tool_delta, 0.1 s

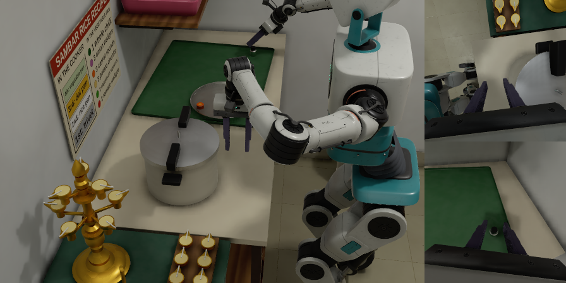R 152 1115 2112, -54 77 35, 54 0 84, 46. L 49 982 1217, 0 100 0, -99 0 13, 46. Base. Camera 1190, -2 62 78, 100 3 0

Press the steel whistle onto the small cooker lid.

R500499500500500500500 L500500500 B500500500
